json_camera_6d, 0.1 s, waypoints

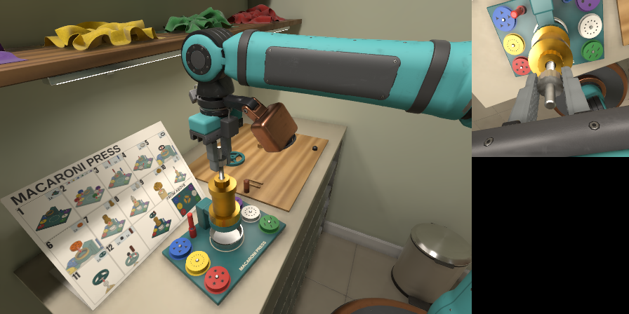R -35 11 541, 3 85 52, 65 -42 64, 27. Camera 559, -4 -85 -52
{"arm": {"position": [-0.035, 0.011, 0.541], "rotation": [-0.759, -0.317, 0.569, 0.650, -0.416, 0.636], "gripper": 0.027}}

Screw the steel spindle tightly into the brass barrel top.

{"arm": {"position": [-0.034, 0.010, 0.541], "rotation": [-0.687, -0.358, 0.632, 0.726, -0.380, 0.573], "gripper": 0.000}}
